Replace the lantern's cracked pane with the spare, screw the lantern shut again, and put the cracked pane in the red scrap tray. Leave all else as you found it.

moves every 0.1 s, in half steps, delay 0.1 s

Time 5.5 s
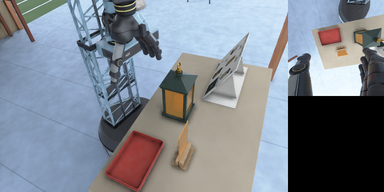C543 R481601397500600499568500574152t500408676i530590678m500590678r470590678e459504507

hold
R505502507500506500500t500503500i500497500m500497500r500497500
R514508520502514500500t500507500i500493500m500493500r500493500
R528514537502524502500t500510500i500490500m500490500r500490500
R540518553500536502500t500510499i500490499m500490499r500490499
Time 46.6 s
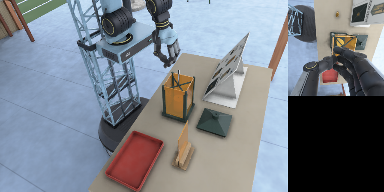C543 R514646467510599494587488453000t500493672i530500674m500511677r470500674e452500534

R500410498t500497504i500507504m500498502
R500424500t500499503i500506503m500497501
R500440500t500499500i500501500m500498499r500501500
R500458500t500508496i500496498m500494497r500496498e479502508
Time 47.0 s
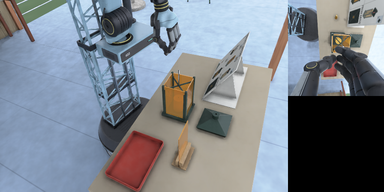C543 R514628467510599495587488453000t500490676i530506678m500511679r470506678e441500544

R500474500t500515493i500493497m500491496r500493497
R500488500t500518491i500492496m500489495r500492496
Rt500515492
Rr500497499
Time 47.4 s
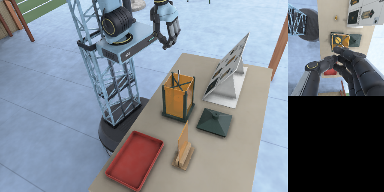C543 R514623467510599495587489453000t500494674i530499674m500512678r470499674e437500546

Ri500499500m500487495
R500504500
R500518500t500506496i500505501m500492496r500505501
R500538500t500494500i500514503m500499498r500514503
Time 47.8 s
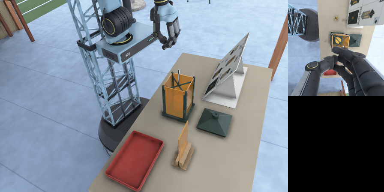C543 R514623467510599495587489453000t500495673i530497674m500512678r470497674e438500546

R500564500t500487502i500518504m500505500r500518504
R500582500t500487502i500516503r500516503
R498598502
R498604502t500495501
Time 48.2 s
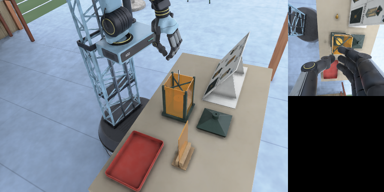C543 R514638467509599495587490453009t500484675i530515678m500516678r470515678e444499540

R500608504
R500606502
R500596502
R498584502
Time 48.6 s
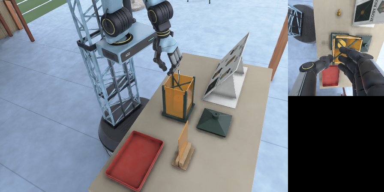C543 R514661468509599495587490453013t500481676i530518678m500517678r470518678e461501528

R498566502
R500550502
R502536498m500503500
R502522498m500503500
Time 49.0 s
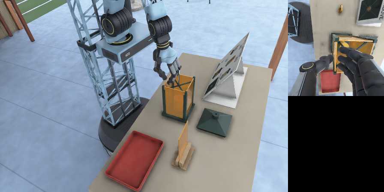C543 R513675468510599495587489453011t500481676i530518678m500515678r470518678e472504517

R502508498
Rm500504501
Rm500504501
Rm500505501
R502500496t500501500i500499500m500501500r500498500
R503500494t500504500i500495500m500496500r500495500
R505500492
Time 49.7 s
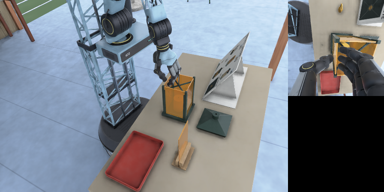C543 R513676468510599494587488453012t500481676i530518678m500516678r470518678e474505514

Rt500504500i500495500m500496500r500495500
Rt500504500i500495500m500496500r500495500
Rt500504500i500495500m500496501r500495500
Rt500499500i500495500r500495500
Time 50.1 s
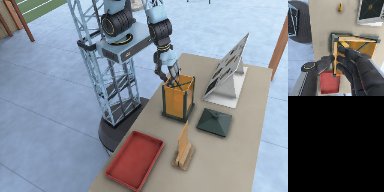C543 R514677467510599495587489453002t500484676i530512678m500510678r470512678e475505514

Rt500504498i500499499m500499499r500499499
Rt500511495i500497498m500496497r500496498
Rt500518492i500494497m500493496r500493497
Rt500519491i500493497m500492496r500492496
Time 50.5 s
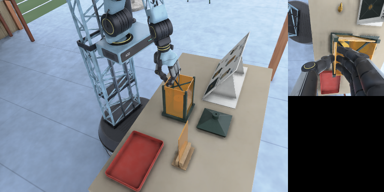C543 R514677467510599495587489453000t500485676i530509677m500509678r470509678e475505514

Ri500492496m500491496
Ri500492497r500492496
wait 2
R500482500
R500462500
R500438500
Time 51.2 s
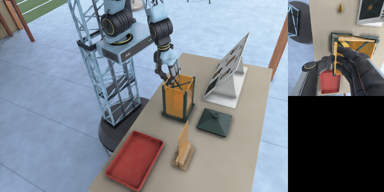C543 R514674467510599495587489453000t500486675i530508677m500508677r470508677e474505515

R502420498
R500406498
R500398498
R500394500
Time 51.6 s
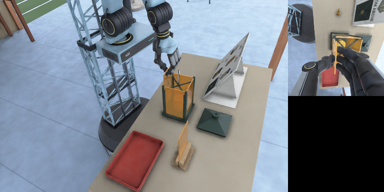C543 R514657467510599495587489453000t500487675i530508677m500508677r470508677e461501527

R500396500
R500400500
R502408498
R502424500
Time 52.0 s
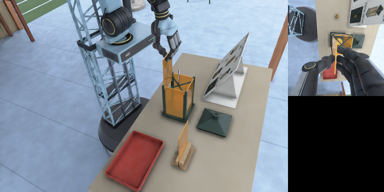C543 R514635467510599495587488453000t500487675i530508677m500508677r470508677e445499540

R500440500
R500456500
R500472500
R500486500
